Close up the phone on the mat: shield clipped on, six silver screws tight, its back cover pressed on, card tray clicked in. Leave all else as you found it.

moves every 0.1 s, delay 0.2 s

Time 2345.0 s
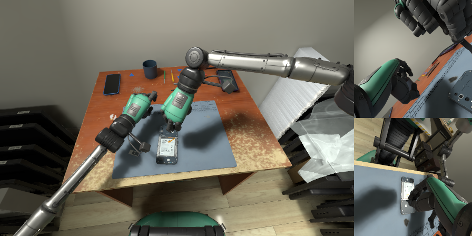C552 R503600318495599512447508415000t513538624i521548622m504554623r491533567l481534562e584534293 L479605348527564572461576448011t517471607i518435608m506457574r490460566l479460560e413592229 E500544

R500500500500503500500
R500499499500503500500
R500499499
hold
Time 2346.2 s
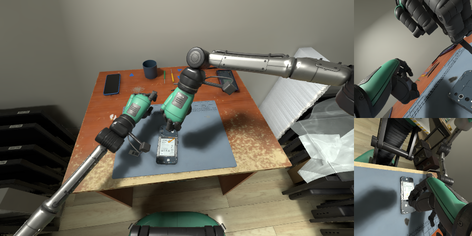C552 R503600318496599512444508417000t513538624i521548622m504554623r491533567l481534562e584534293 L479605348527564572461576448011t517471607i518435608m506457574r490460566l479460560e413592229 E500544

hold
R500499500
hold
R500499500500501500500
R500499499500502500500
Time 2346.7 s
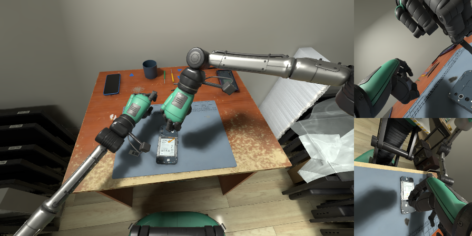C552 R503600318496599512444508417000t513538624i521548622m504554623r491533567l481534562e584534293 L479605348527564572461576448011t517471607i518435608m506457574r490460566l479460560e413592229 E500544

R500499499500503500500
R500499500500504500500
R500500500
hold
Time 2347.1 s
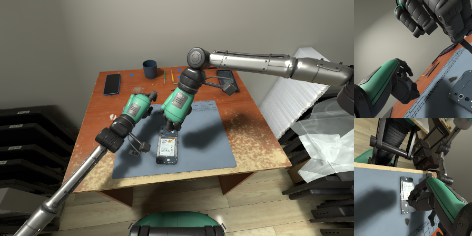C552 R503600318496599512442508419000t513538624i521548622m504554623r491533567l481534562e585534292 L479605348527564572461576448011t517471607i518435608m506457574r490460566l479460560e413592229 E500544

hold
R499500500500502500500
R499499500500504500500
hold
